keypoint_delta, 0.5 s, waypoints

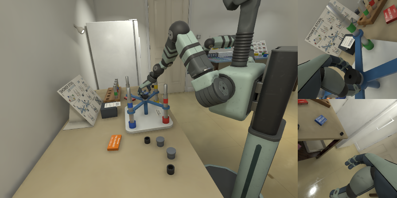R 346 299 1195, 1 100 -1, -48 1 88, 64, tips 12 0 105, 20 77 105, 5 77 106, -9 34 55. L -44 359 894, 1 100 0, 100 -1 -9, 37, tips 13 -14 105, 20 -63 106, 5 -64 106, -8 -34 55. Base. Camera 521, -2 40 92, 100 5 0

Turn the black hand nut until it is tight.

R500500500503500496498500504t500500500i500500500m500500500r500500500 L500501501480499490520499509t501481495i499509497m500511496r500500495 B500500500
